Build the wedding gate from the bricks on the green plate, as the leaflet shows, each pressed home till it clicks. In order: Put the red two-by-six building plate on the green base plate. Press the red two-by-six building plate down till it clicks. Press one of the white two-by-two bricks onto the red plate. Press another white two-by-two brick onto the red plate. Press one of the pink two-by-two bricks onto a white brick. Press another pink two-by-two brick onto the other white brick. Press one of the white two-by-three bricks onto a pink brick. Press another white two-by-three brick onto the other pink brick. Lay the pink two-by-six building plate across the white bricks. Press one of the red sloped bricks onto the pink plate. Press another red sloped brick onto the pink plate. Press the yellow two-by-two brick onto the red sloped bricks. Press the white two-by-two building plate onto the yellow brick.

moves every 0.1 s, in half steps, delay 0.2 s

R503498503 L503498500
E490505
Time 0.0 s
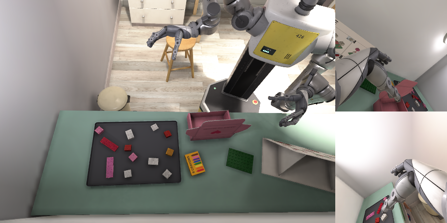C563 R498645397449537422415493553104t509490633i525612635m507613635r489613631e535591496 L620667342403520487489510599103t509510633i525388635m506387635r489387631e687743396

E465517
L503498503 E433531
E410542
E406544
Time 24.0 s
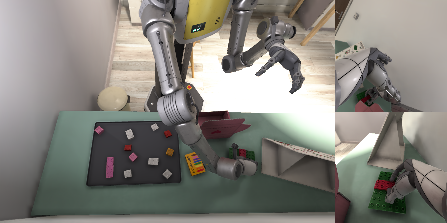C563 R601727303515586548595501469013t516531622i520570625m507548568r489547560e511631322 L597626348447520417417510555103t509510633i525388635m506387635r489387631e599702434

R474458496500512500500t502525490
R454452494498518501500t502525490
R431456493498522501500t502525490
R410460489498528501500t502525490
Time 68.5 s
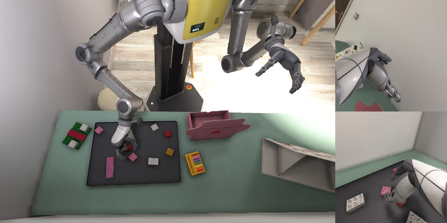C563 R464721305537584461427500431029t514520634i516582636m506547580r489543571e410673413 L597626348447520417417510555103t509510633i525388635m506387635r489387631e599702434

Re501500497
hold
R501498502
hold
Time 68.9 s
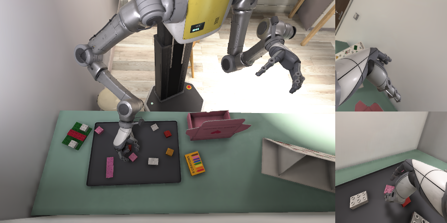C563 R466723304538584462430500429029t514520634i516582636m506547580r489543571e410673411 L597626348447520417417510555103t509510633i525388635m506387635r489387631e599702434

hold
R500512500497500499500t500503501i500496500
R499528498497498499500t501504501i500494500
R500534500t501504500
R501528502t501505500i500494500
R501518502t501505500i500494500
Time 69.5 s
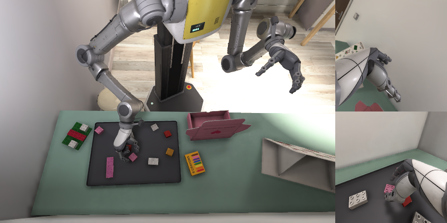C563 R466726304539584461430500429025t514522634i516579636m506547580r489543571e412675412 L597626348447520417417510555103t509510633i525388635m506387635r489387631e599702434

R499508503i500494500
R499502503t501504500i500494500
Rt500501499i500497499e498496495
R501498502t501514497i502486496m500500498r500500499
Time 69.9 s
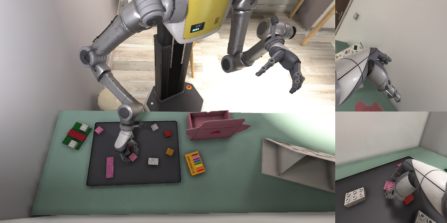C563 R466730304539584462430500428017t515527634i517573636m506547580r489543571e414678413 L597626348447520417417510555103t509510633i525388635m506387635r489387631e599702434

Rt503527491i504474490m500500496r500500497
R501496502t504536486i505467485
R499484503500502500500t504535487m500500497r500500497
R495470504500506500500t504534487i505467485m500500497r500500497
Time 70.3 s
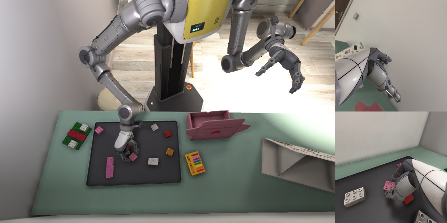C563 R466730304539584461430500428014t515528634i517571635m506547578r489544570e413677413 L597626348447520417417510555103t509510633i525388635m506387635r489387631e599702434

R483458505500516500500t503534487m500500497r500500497
R466454506500526500500t504534487m500500497r500501497
R450464507500532500500t504535486i506467486m500500497r500501497e501502508
R439478510500538500500t504535486m500500497r500501497e505508511
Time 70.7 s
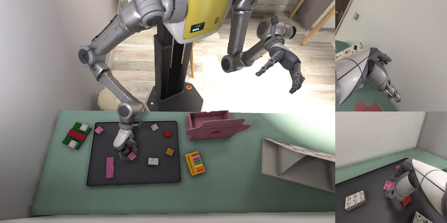C563 R464726304537584460427500432013t515529634i516570635m507547574r489544566e413676413 L597626348447520417417510555103t509510633i525388635m506387635r489387631e599702434

R429492512500540500500t504535486m500500497r500501497e509512516
R423500514500542500500t503534487m500501497e513516519
R416502517499542503500t504534487r500501498e512514521
R408500523499542503500t504534487m500501498r500501499e508510523
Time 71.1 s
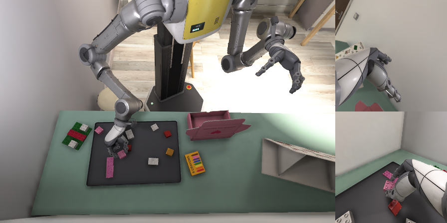C563 R451721305527583452412501452013t515530634i518571635m507547570r489545562e413677416 L597626348447520418417510555103t509510633i525388635m506387635r489387631e599702434

R401498528501540502500t504534487r500501499e505506526
R397496530500540500500t504534487e502502525
R398494532500542500500t504534487e502502519
R402492530500542500500t504534487e503502512
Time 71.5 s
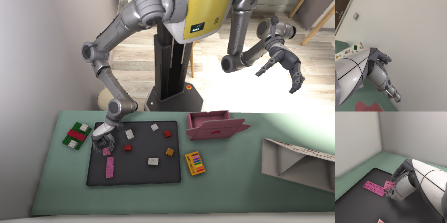C563 R432721309512583446402500479014t515530634i518570635m507548568r489546560e415679421 L597626348447520418417510555103t509510633i525388635m506387635r489387631e599702434

R407490528499542503500t504534487e506506504
R413490525499542503500t504534487e507508495
R420492522501542502500t504534487e510510487
R425494518501540502500t504534487e510510483
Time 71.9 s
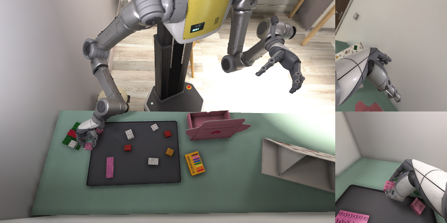C563 R412720314497583445400501507014t515530634i518570635m507548567r489546560e415679425 L597626348447520417417510555103t509510633i525388635m506387635r489387631e599702434

R437502515501534502500t504534487
R451508513500528500500t504534487
R469514509500518500500t504534487
R483516505501510502500t504534487
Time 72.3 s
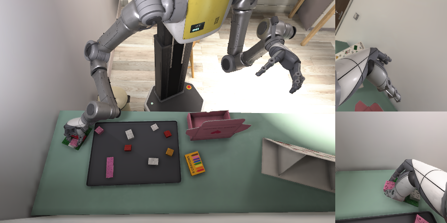C563 R396719318482583448406500533014t515530634i518570635m507548567r489546560e417681422 L597626348447520417417510555103t509510633i525388635m506387635r489387631e599702434

R493510503t504534487
Rt504534487
Rt504534487
Rt504534487
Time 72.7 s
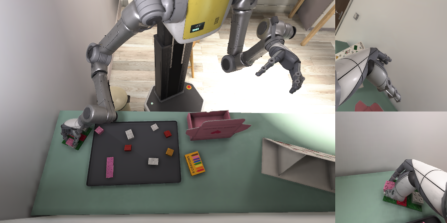C563 R391722319477584450409500541014t515530634i518570635m507548567r489546560e418683421 L597626348447520417417510555103t509510633i525388635m506387635r489387631e599702434

Rt504534487
R499502503498502496500t504534487
R498506501498504495500t504534487
R498508501t504534487
R501506502t504534487
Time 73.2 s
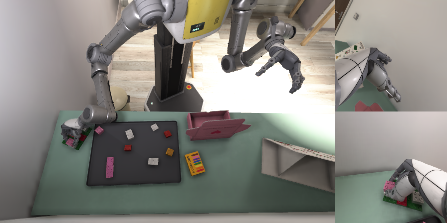C563 R391723319478584450409501542014t515530634i518570635m507548567r489546560e419683421 L597626348447520417417510555103t509510633i525388635m506387635r489387631e599702434

R501504502t504534487
R501500502t504534487
Rt505534487
Rt505534487
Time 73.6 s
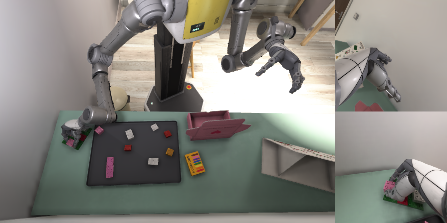C563 R391724319478584450410502543014t515530634i518570635m507548567r489546560e419684420 L597626349447520417417510555103t509510633i525388635m506387635r489387631e599702434

R501500502t505534487
R501504502t505534487
R501510502t505534487
R501516502t505534487e500500500
R501520502t505534487
R501522502t505534487
R501520502t505534487
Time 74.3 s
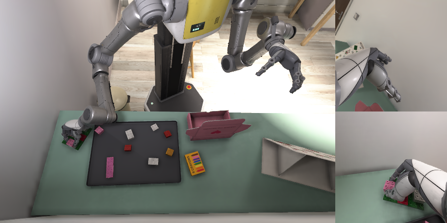C563 R391725319478583449410502543014t515530634i518571635m507548567r489546560e420684420 L598626349447520417417510555103t509510633i525388635m506387635r489387631e599702434

R501520502t504534487
Rt503533487
Rt503533487
Rt503533487
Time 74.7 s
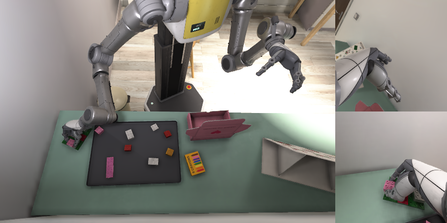C563 R391726319477583449410502543013t515530634i518571635m507548567r489546560e420684420 L598626349447520417417510555103t509510633i525388635m506387635r489387631e599702434

Rt503526491i503474490
R501510502t501509498i501491498
R501502502t500499500i499500500
R499498503i499500500
R499496503t500499500i499500500
R501494502i501500500
R502492504t500498500i501503500
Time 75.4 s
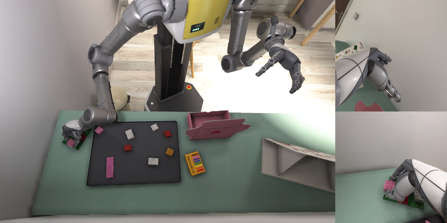C563 R391726319478584450410502543017t515528634i518573636m507548567r489546560e420684420 L597626348447520418417510555103t509510633i525388635m506387635r489387631e599702434

R502482504500498500500t499494500i500507500m500499504r500499503
R502472504500494500500t499493500i499508500m500499506r500499506
R505458507500486500500t499495500i498505500m500500508r500499507e474476516
R511450510502478499500t500499500m500500507r500499506e466466528
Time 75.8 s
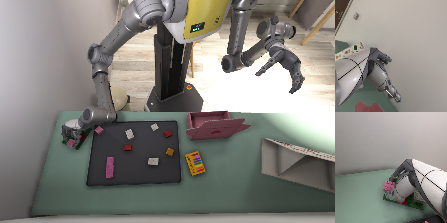C563 R391724319478584450410502543020t514525634i519576636m507548568r489546561e419684421 L597626348447520417417510555103t509510633i525388635m506387635r489387631e599702434

R518458516504468498500i499499500m500500506r500499505e468460541
R521474519504464498500r500499504e471460548
R524490520504462500500m500500503
R524498520504460500500r500499501
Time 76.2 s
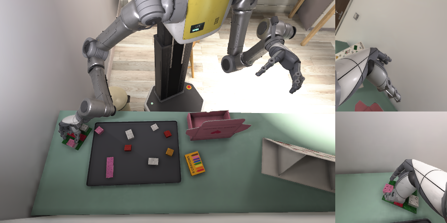C563 R393716320486585448404502529027t514521634i517581636m507547577r489544569e414678426 L597626348447520417417510555103t509510633i525388635m506387635r489387631e599702434

R523504518504460500500
R523506518503462501500e480458544
R525506517502462499500
R525506517502460499500
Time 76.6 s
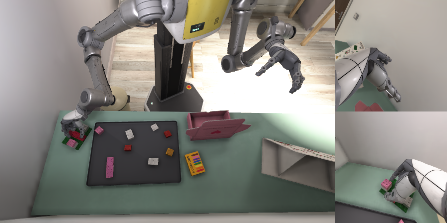C563 R398716324500586450400501502026t514521634i517580636m507547580r489543571e409670436 L597626348447520417417510555103t509510633i525388635m506387635r489387631e599702434

R526504519500460500500
R527504521498460501500
R528502523498462501500e487460534
R530502524497462499500e486456532
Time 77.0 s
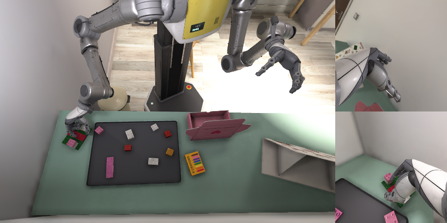C563 R404717327513587453403501475026t514521634i517580636m507547580r489543571e406662444 L597626348447520417417510555103t509510633i525388635m506387635r489387631e599702434

R531502526497460499500
R532502527497460497500
R530502528495462498500
R530504528495464498500
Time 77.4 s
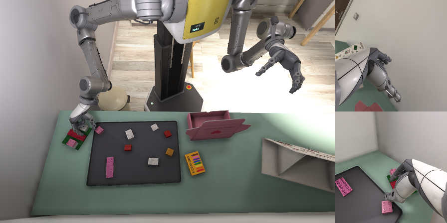C563 R411718331526587457414500449026t514521634i517580636m507547580r489543571e403654451 L597626348447520417417510555103t509510633i525388635m506387635r489387631e599702434

R527508525497468497500
R520510520498474496500
R513514514499484498500
R509514509497490499500
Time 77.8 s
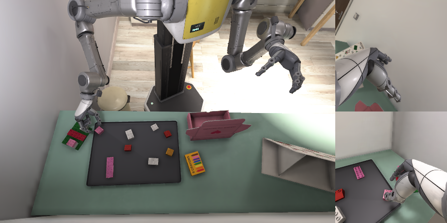C563 R417719337537585463429500429026t514521634i517580636m507547580r489543571e403648456 L597626349447520417417510555103t509510633i525388635m506387635r489387631e599702434

R505508507
R503500503500498500500
hold
R501498502
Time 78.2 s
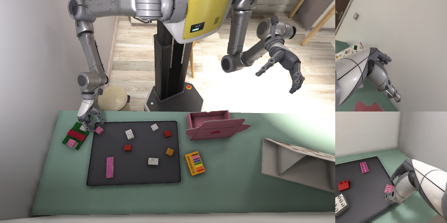C563 R419722339541585466436499423026t514521634i517580636m507547580r489543571e403648457 L597626348447520418417510555103t509510633i525388635m506387635r489387631e599702434

hold
hold
R499508498
R497520497
R497528499
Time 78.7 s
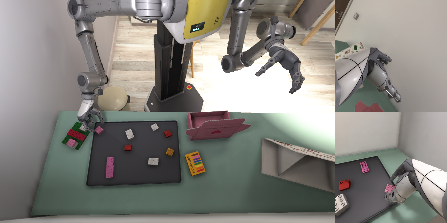C563 R420722339541585466436500423026t514521634i517580636m507547580r489543571e403647457 L597626348447520417417510555103t509510633i525388635m506387635r489387631e599702434

R498530501
R503524501
R501516502
R501506502
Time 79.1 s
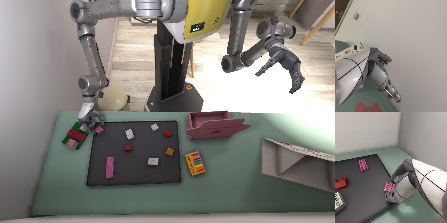C563 R419727338541585466436500423026t514521634i517580636m507547580r489543571e404652456 L597626348447520418417510555103t509510633i525388635m506387635r489387631e599702434

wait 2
Rt500501500i500497499
Rt501504500i500494499
Ri500495500
Rt501504500i500496500
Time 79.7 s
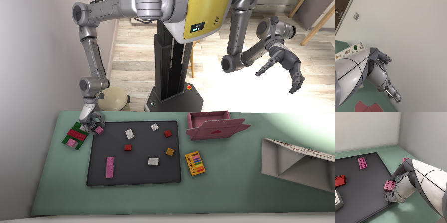C563 R419730338541585466436500423026t514522634i517579636m507547580r489543571e405654456 L597626348447520417417510555103t509510633i525388635m506387635r489387631e599702434

Rt501503500i500496500
Rt501503500i500495500
Rt500503500
Rt500499500i499500500
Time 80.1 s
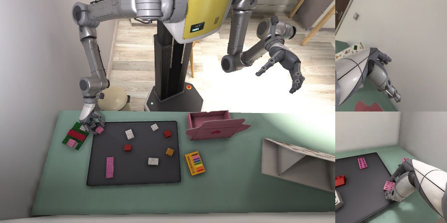C563 R419730338541585466436500423018t515526634i517573635m507547580r489543571e405654456 L597626348447520417417510555103t509510633i525388635m506387635r489387631e599702434

Rt501512497i501488496m500500498r500500499
Rt502525492i503476491m500500496r500500497
Rt504534487i506468486
Rt503533488m500500497r500500497
Rt503533488i506468487m500500497r500500497
